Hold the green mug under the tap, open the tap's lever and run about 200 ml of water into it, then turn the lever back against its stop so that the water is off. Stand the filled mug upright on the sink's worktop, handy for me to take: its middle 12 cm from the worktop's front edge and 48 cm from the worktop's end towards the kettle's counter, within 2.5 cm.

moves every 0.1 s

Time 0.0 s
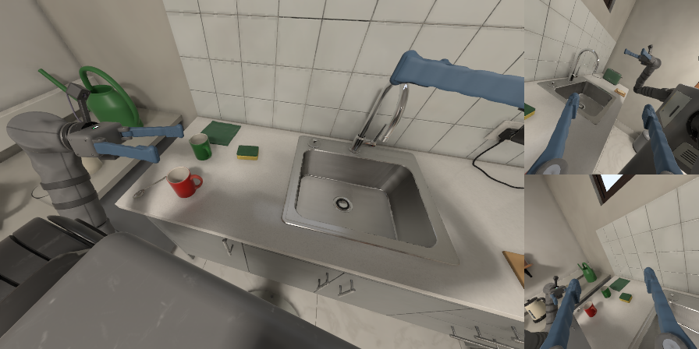C549 R555522320443507582581522555124e636586248 L451561329600507503505470405124e397626281

hold
L499502503
L497504507501501501500
L493510516502501503500
L488516526503502506500
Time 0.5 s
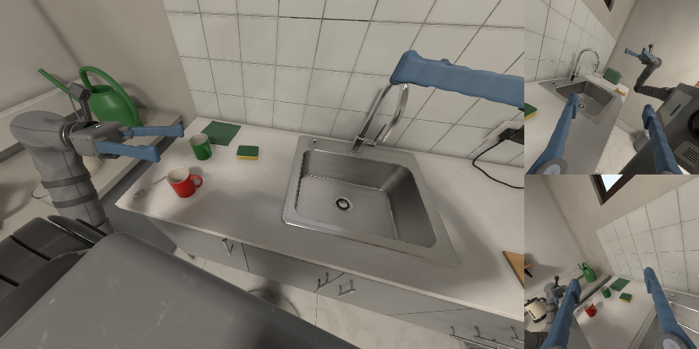C549 R555522320442507582581522555124e636586248 L450563331600508502504471404124e396625281

L482523538504503508500
L478529547506504510500
L475533553507504511500
L474535556507504512500
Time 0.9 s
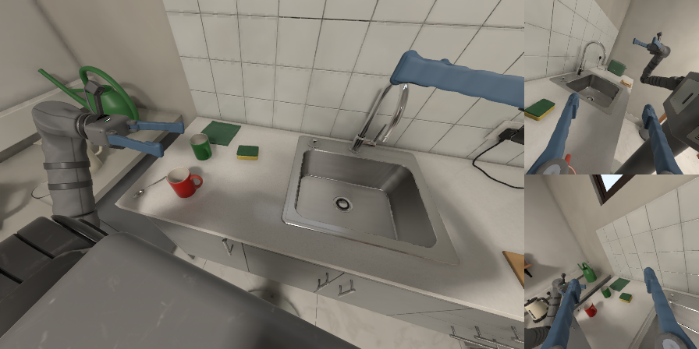C549 R555522320442507582581522555124e636586248 L443571344598517498502477403124e386615284

L474535557507504512500e470457522
L474536557507503512500
L474535557507503512500
L474535558507503512500
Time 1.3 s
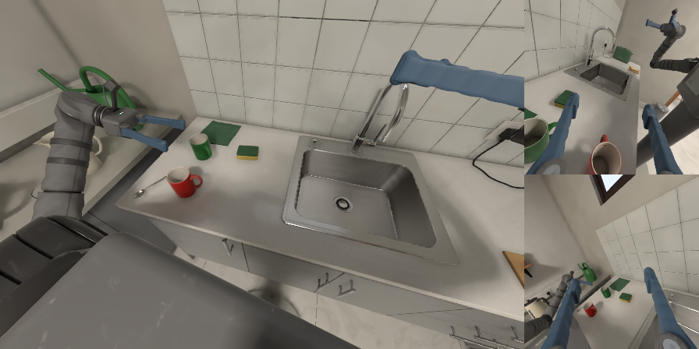C549 R555522320443507582581522555124e636586248 L435582363595530495499484401124e376601292

L473535558507503512500
L473536558508503512500e497451541
L473534556508503512500e506458544
L474532553507503512500e516466546
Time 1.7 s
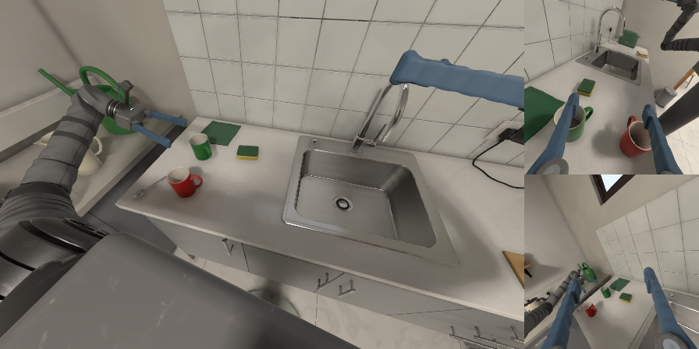C549 R555522320443507582581522555124e636586248 L427593379591540493496491401124e374584305

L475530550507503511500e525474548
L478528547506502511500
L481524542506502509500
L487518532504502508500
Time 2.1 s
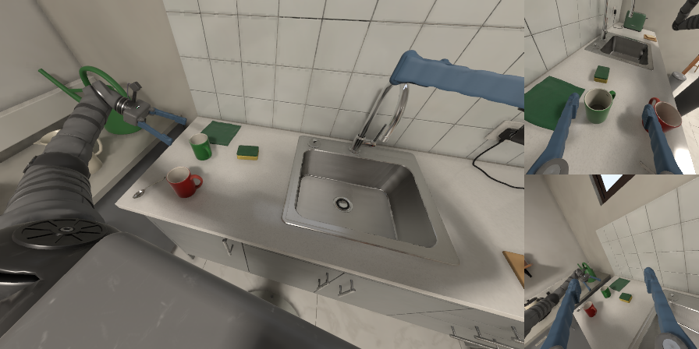C549 R555522320443507582581522555124e636586248 L419604396585552493493498400124e383576320

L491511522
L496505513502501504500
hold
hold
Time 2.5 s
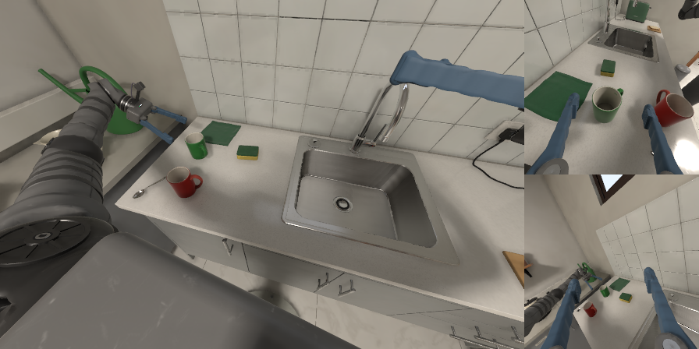C549 R555522320443507582581522555124e636586248 L416606402583556493491500400124e389571328

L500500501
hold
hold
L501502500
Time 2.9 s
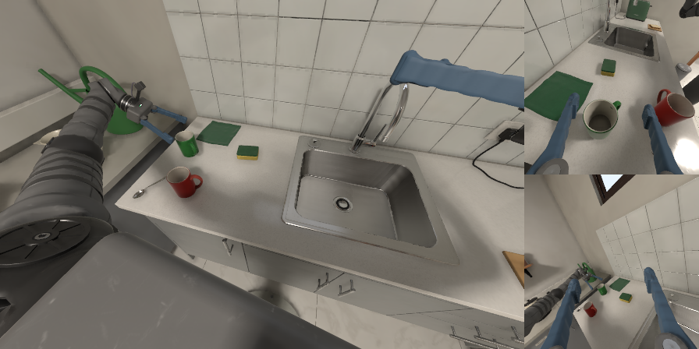C549 R555522320443507582581522555124e636586248 L416607402582556493491500400124e389571328

L503506501
L507514502
L511522503
L516531504
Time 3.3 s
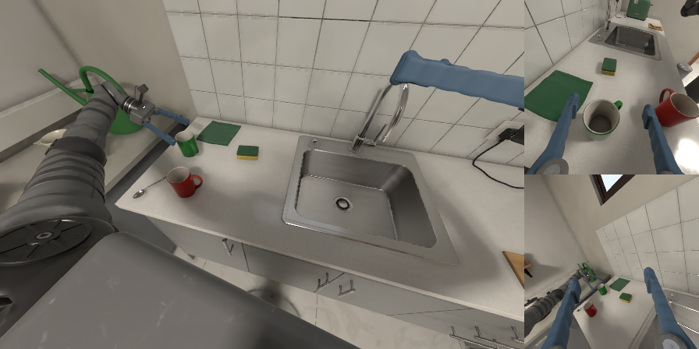C549 R555522320442507582581522555124e636586248 L418610403582556493491500400124e390573328

L521538504
L524537503
L525533501
L521524500
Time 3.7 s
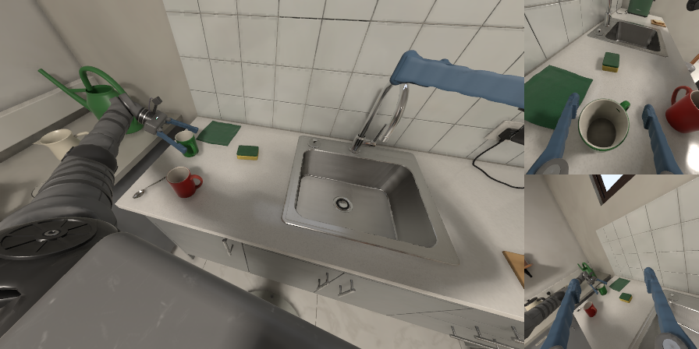C549 R555522320442507582581522555124e636586248 L425622404583556493491500400124e393580328

L516517499
L510510500
hold
hold
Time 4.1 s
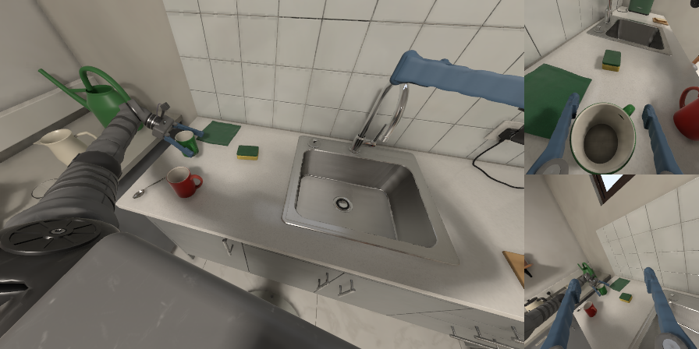C549 R555522320442507582581522555124e636586248 L429626403582556493491500400124e394583327

L500500500500500500460
L500500500500500500460
L500500500500500500460
hold
L500500500500500500460
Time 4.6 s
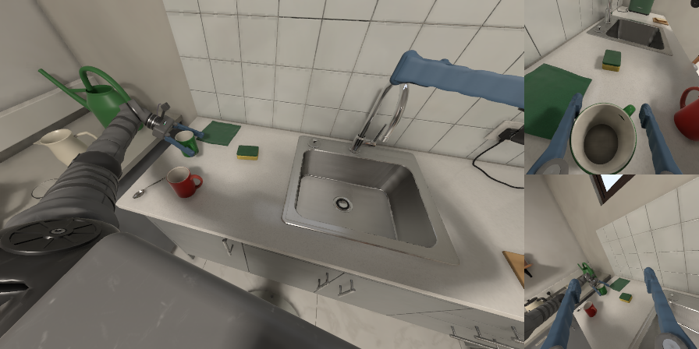C549 R555522320442507582581522555124e636586248 L429626404583556493491500400100e394583327

L500500500500500500460
L500501500500500500490
L500501500500500500490
L500501500500500500490
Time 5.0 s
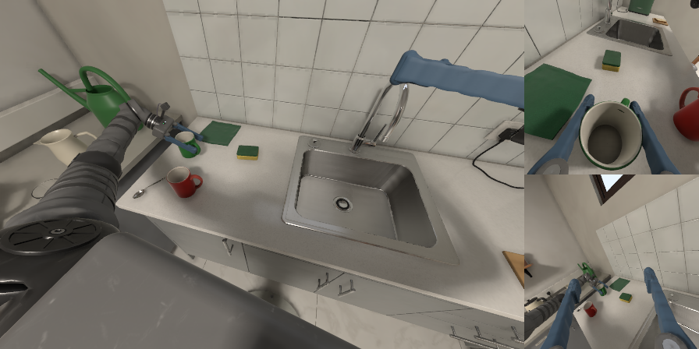C549 R555522320443507582581522555124e636586248 L429626403583556493491500400068e394583327

L500501500500500500490
L500501500500500500490
L500501500500500500490
hold
L500498500
L500494500
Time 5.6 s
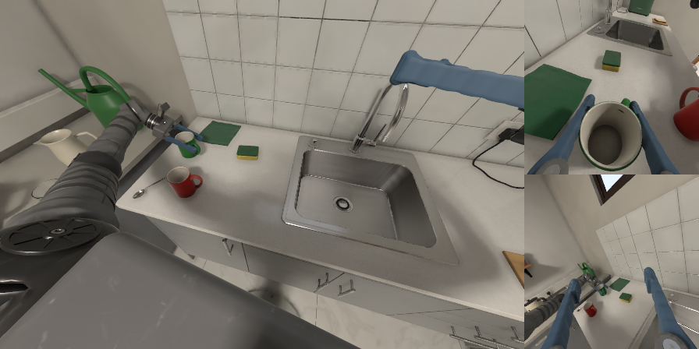C549 R555522320442507582581522555124e636586248 L429626403583556493491500400067e394583327

L500484500
L500472500e493496497
L500464500
L500460500
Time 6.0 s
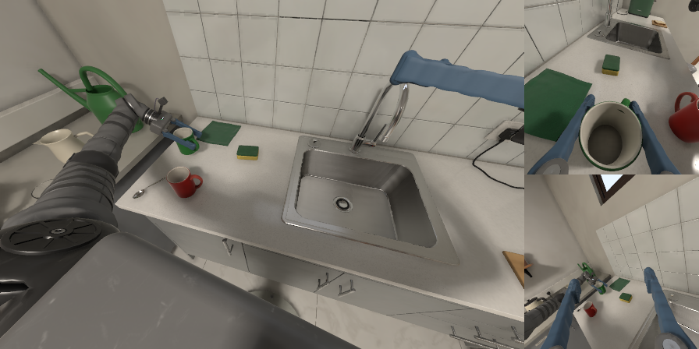C549 R555522320442507582581522555124e636586248 L429619403583556493492500400066e392582326

L500465500
L500473500
L500484500
hold
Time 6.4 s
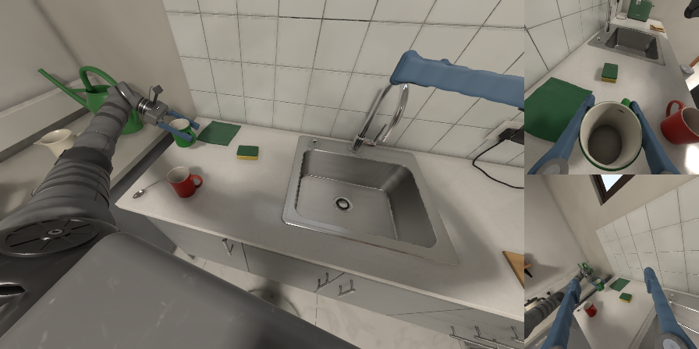C549 R555522320442507582581522555124e636586248 L429610403583556493491500400066e390579326

hold
hold
L502502499
L505505499
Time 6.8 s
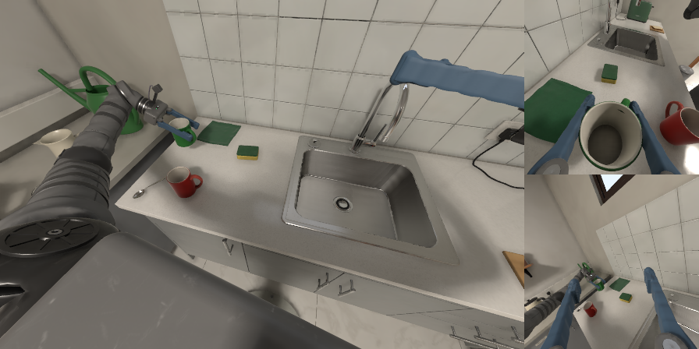C549 R555522320442507582581522555124e636586248 L430609403583556493491500400066e390579326

L511512497
L516518497
L522524496
L523529495
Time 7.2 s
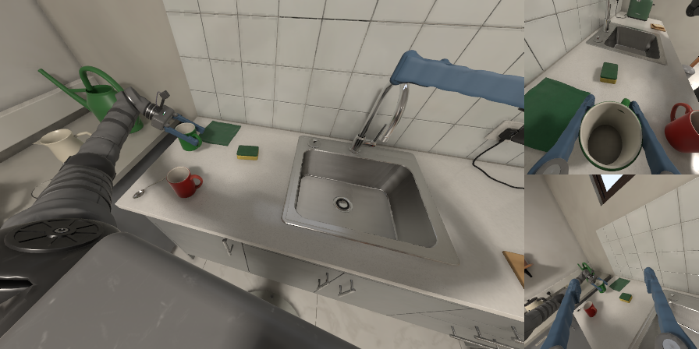C549 R555522320442507582581522555124e636586248 L435616402583556493491500400066e391583325

L520530496
L514528497
L507522499
L503516499500500501540e505509499
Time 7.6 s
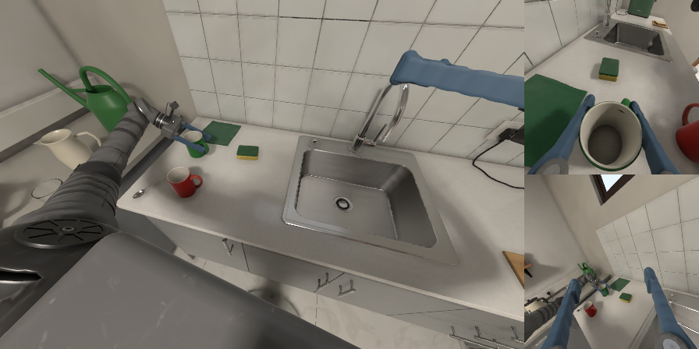C549 R555522320442507582581522555124e636586248 L440624401583555493491500400066e392589323

L501510500500500501540
L500504500500500501540
L499501500500500500540
L500501500500500500536
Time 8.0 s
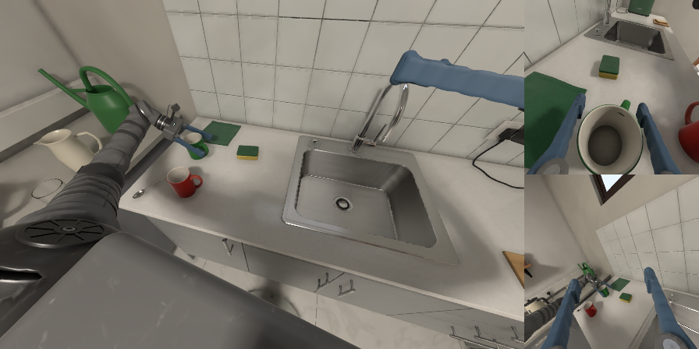C549 R555522320442507582581522555124e636586248 L440626401583556493491500400107e394590323

hold
hold
L500500500
L499500500
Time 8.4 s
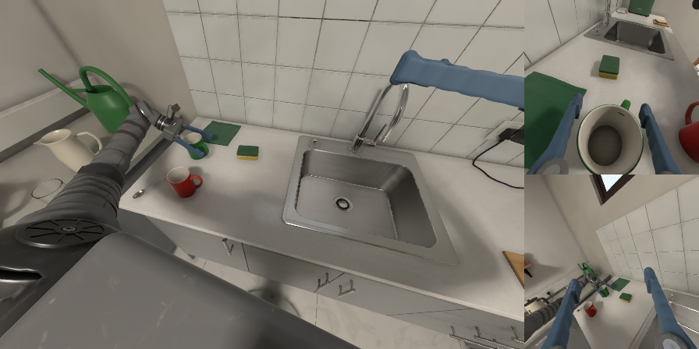C549 R555522320442507582581522555124e636586248 L440626401583556493491500400112e394590323

L495500500
L490500501
L483500502
L477500502
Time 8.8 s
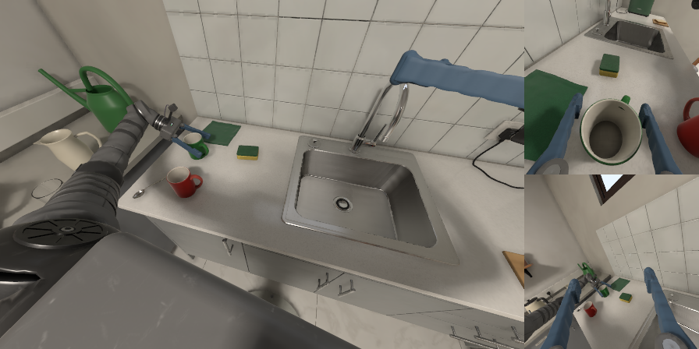C549 R555522320443507582581522555124e636586248 L437626402583556493491500400112e393589324

L477500502
L481499502
L489500501
hold
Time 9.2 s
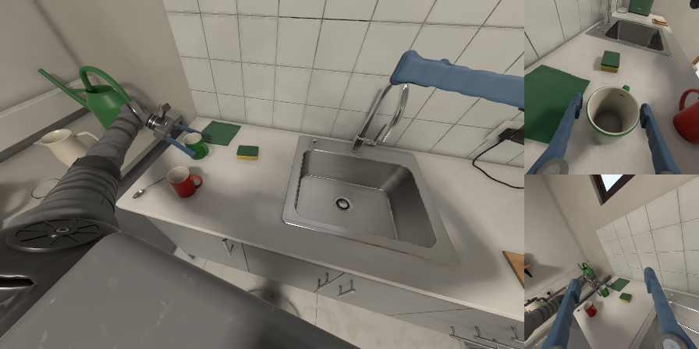C549 R555522320443507582581522555124e636586248 L431626402583556493491500400112e393585325

hold
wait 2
L495501500500500500488
L492501501500500500460
L491501501500500500460
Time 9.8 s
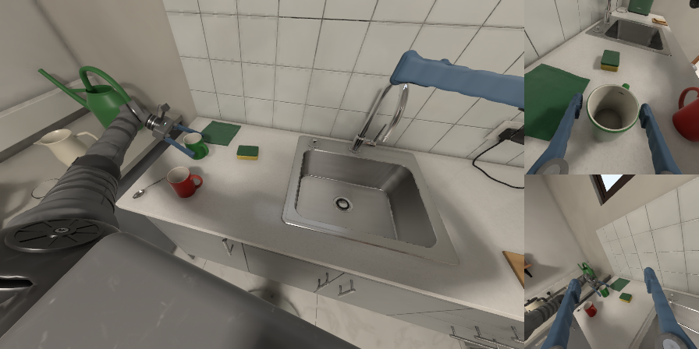C549 R555522320442507582581522555124e636586248 L430626402583556493491500400112e393585326

L495500501500500500460
L498500500500500500460
L500500500500500500490
L500500500500500500490
L500499500500500500490
L500496500
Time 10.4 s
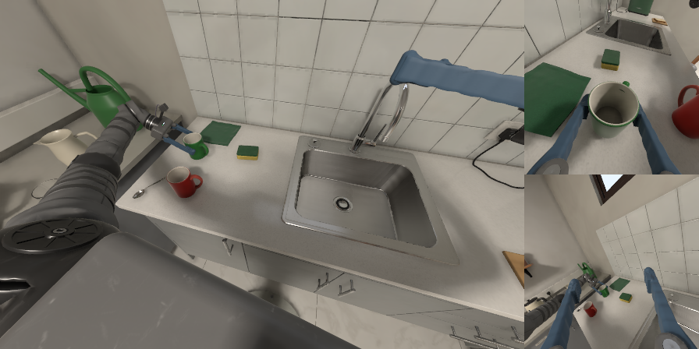C549 R555522320442507582581522555124e636586248 L428626402583556493491500400077e393584326

L500491500
L500480500
L500470500
L500463500
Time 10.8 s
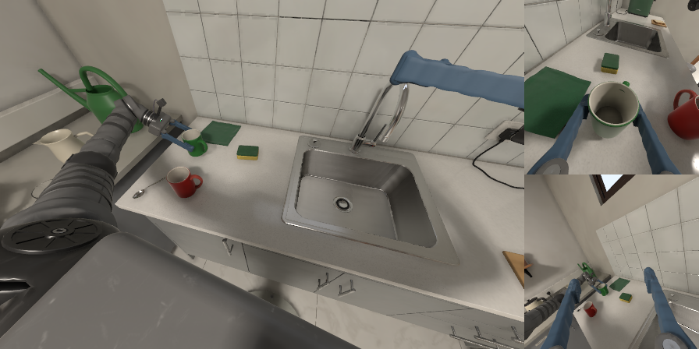C549 R555522320442507582581522555124e636586248 L428620402583556493491500400077e392583326

L500461500
L500467500
L499477499
L500487499
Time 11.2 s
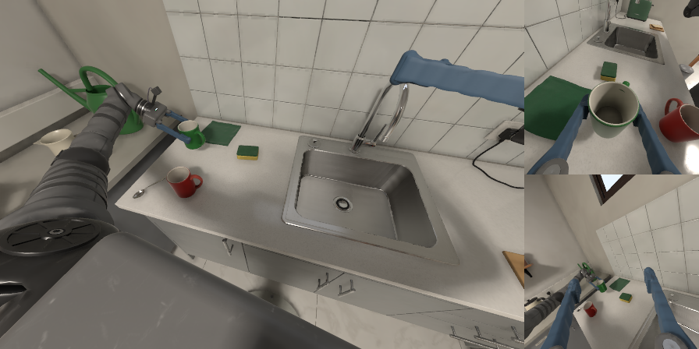C549 R555522320442507582581522555124e636586248 L428610402583556493491500400077e389579325

hold
hold
hold
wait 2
Le497495500
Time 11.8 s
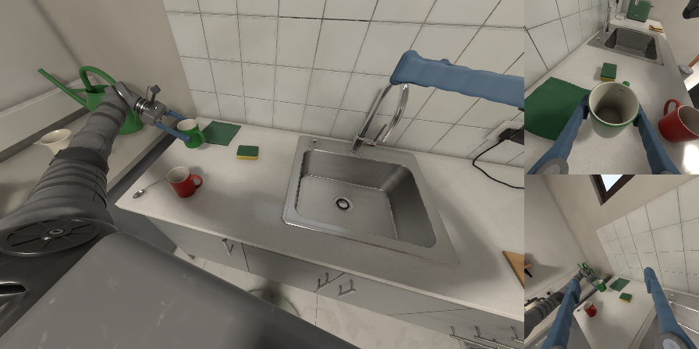C549 R555522320442507582581522555124e636586248 L428609402583556493491500400077e389578325

Le494490499
Le492486498
Le492484498
Le492483498
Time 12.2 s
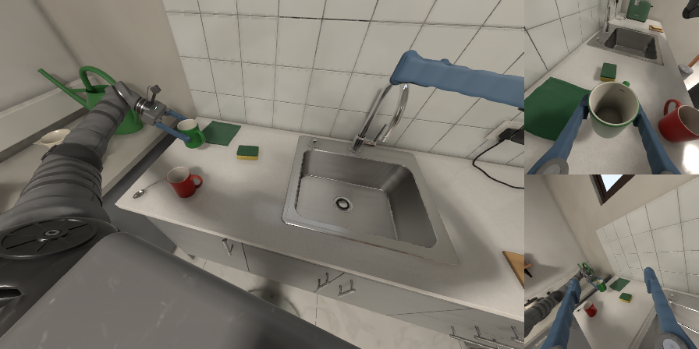C549 R555522320442507582581522555124e636586248 L428610402583556492491500400077e387575325

Le493483499
Le494483499
Le495484500
Le496484500
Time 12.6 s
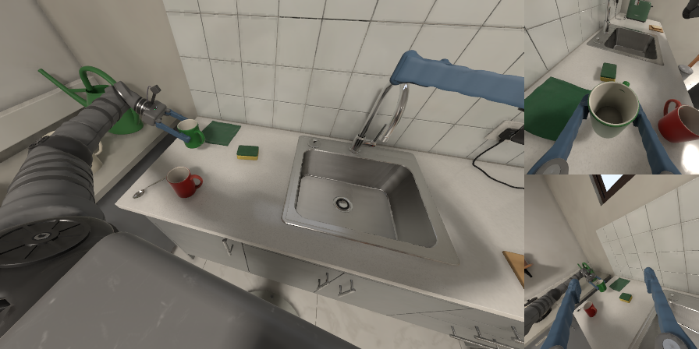C549 R555522320442507582581522555124e636586248 L428609402583556492491500400077e385569324

Le497485500
Le497484501
hold
Le499488501
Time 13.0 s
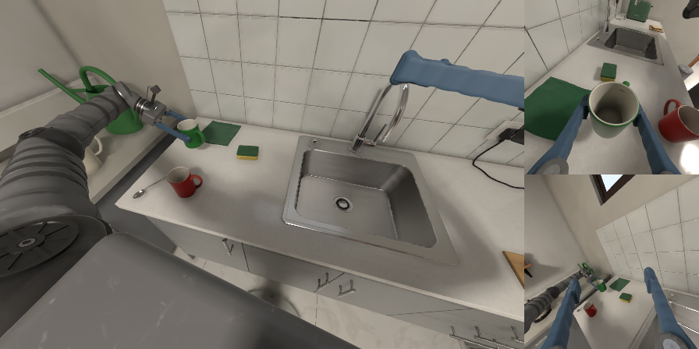C549 R555522320443507582581522555124e636586248 L428609402583556493491500400077e384565325

hold
hold
hold
hold
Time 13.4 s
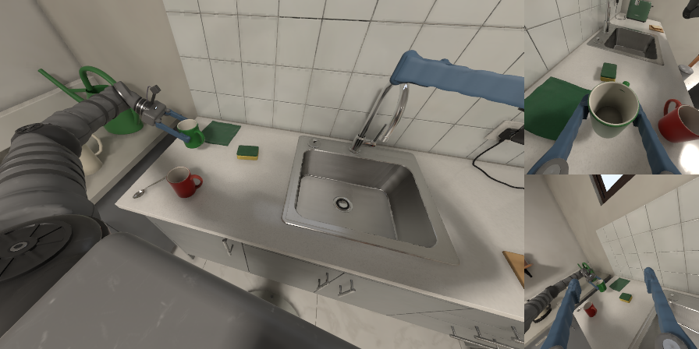C549 R555522320442507582581522555124e636586248 L428610402583556493491500400077e384563325

hold
L505499499
L511499498500499500500
L523499495500498500500
L534500493500497500500
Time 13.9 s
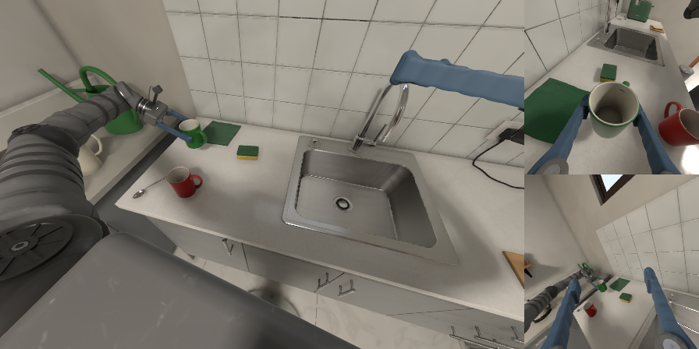C549 R555522320442507582581522555124e636586248 L430609402583556493492500400077e382563323

L549500489500495500500
R501500500 L559499487500494500500
R504503501 L567499485500493500500
R510506502499501499493 L570499484500493499500
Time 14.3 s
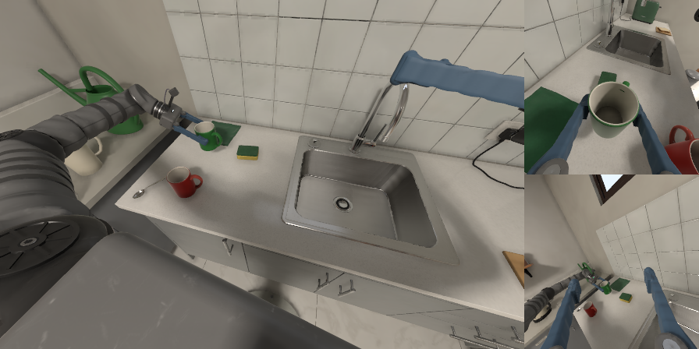C549 R555522320442507581581522555124e636587248 L449610398582557498498500400077e378563319

R521513505498501498500 L572499484500493499500
R531520507497502496485 L573499484500493499500
R543528511496503495500 L573499484500493499500
R550533513496503495483 L573499484500493499500
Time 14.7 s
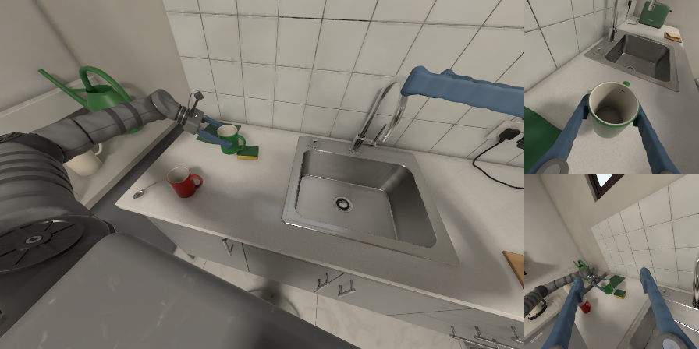C549 R564528322444511582582520553109e638589240 L472610393582557504506500400077e378564318

R555537516495504494500 L573499484501493499500e514504514
R556539517495504494492 L573499484501493499500
R555539520495504494500 L573498484501494500500
R554539522495504494492e501504477 L573498484500494500500
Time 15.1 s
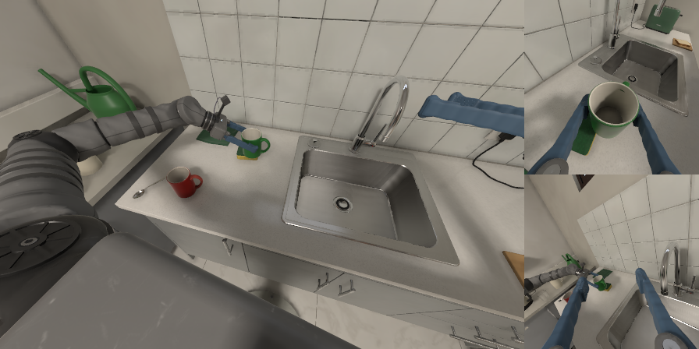C549 R582540328448519584585517549094e639593227 L496610388582556511513500401077e382565323

R553540526495504493500e501502485 L573499485500494500500
R551540528494504493491 L573499485500493499500
R549541531494504493500 L573499484500493499500
R548540533494504493492 L573498484501493499500
